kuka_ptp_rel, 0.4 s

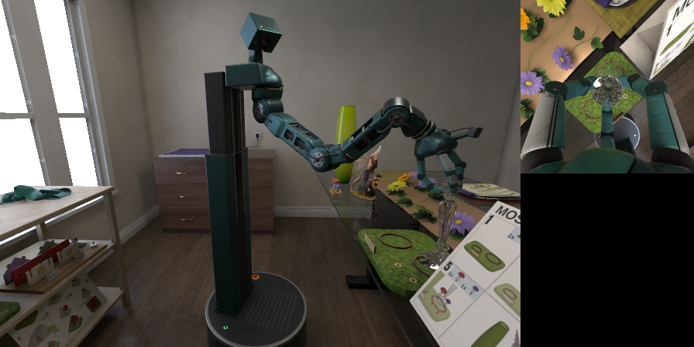R joints 30 55 78 35 -86 125, 669 -265 258, 37 -19 -91, -82 -53 -22, 32, tips 0 -25 152, 22 13 152, -19 11 152. Torso joints 597. Base. Camera 415 -1021 458, -34 91 -24, 94 34 -2

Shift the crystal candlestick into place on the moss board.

PTP_REL {A1 1.22, A2 -0.49, A3 2.07, A4 1.78, A5 -2.19, A6 1.54}
GRIP(16.9)
SET_thumb({thumb_x 0.0, thumb_y 0.1, thumb_z -1.0})
SET_index({index_x -1.1, index_y -1.0, index_z -1.0})
SET_middle({middle_x 1.0, middle_y 0.0, middle_z -1.0})
